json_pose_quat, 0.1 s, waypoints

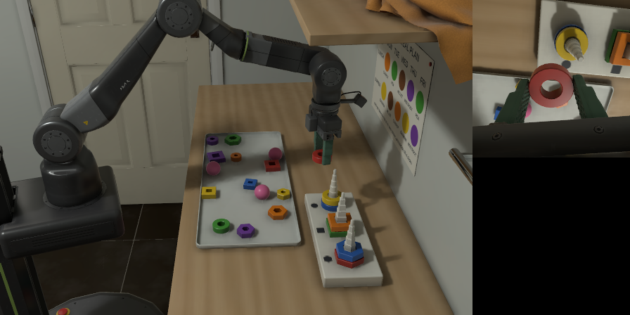R 687 -210 969, 0 0 -100, -10 -99 0, 49. Base. Camera 154 -1232 1619, 25 83 -50, 95 -30 -3
{"arm": {"position": [0.687, -0.210, 0.969], "rotation": [0.001, -0.999, 0.050, 0.001], "gripper": 0.049}, "base": [0.000, 0.000, 0.000]}

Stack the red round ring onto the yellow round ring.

{"arm": {"position": [0.701, -0.240, 0.975], "rotation": [-0.002, -0.999, 0.050, -0.002], "gripper": 0.036}, "base": [0.000, 0.000, -0.001]}
